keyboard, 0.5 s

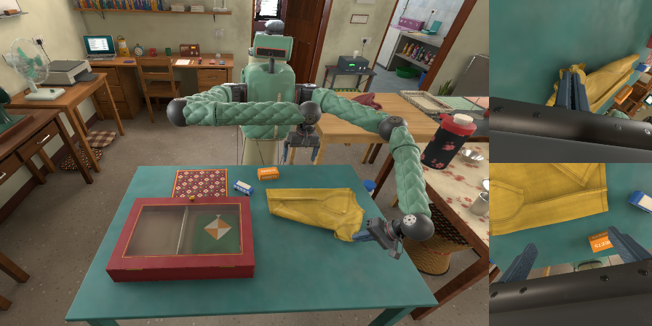R 247 591 766, 0 100 0, -100 0 -5, 110. L 452 767 504, -56 78 29, -68 -63 37, 3. Base. Camera 813, 2 63 78, 100 -3 0

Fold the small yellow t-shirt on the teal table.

L> f2 s1 x3
